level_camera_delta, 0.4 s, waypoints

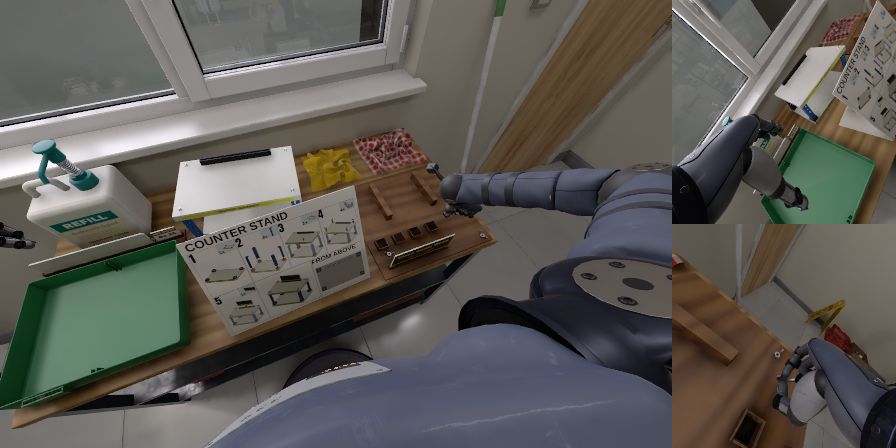R 385 676 479, 0 100 0, 90 0 43, 2, tips 18 34 106, 18 57 108, 6 45 63, -10 43 55, -22 42 50. L -512 353 138, 0 100 0, -18 0 -98, 96, tips 15 12 123, 21 -104 125, 4 -106 125, -13 -107 121, -28 -104 102. Base. Head -20 57. Camera 736, 0 84 55, 100 0 0

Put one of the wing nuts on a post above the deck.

R401412593500475500498t500505498i501493496m500500500r500499501l500500500 L500500501500500500499t500500500i500498500m500501500r500501501l500500500 B500500500 E500500
